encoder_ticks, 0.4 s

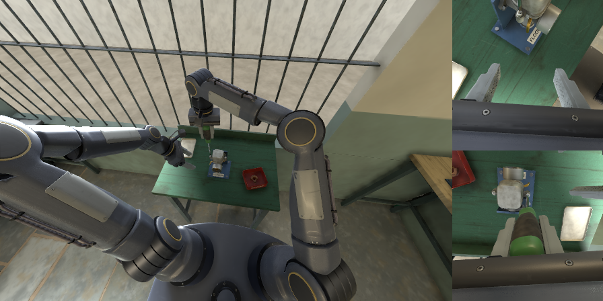R joints -30 61 39 52 -45 94 -129, 466 158 1078, 0 0 -100, -18 98 0, 29. L joints 46 14 32 120 4 36 -82, 404 234 965, 24 -44 -87, -87 -49 0, 70. Torso joints 527. Base. Head 9 52. Camera 47 14 1534, 61 9 -79, 15 -99 0
1707,2746,2495,2639,1541,3116,585,29,2576,2210,2416,3415,2098,2456,1110,70,527,0,0,2048,2149,2639

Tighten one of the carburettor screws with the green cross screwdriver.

1729,2758,2554,2644,1495,3131,316,19,2577,2212,2415,3415,2097,2454,1110,70,528,0,0,2048,2150,2639
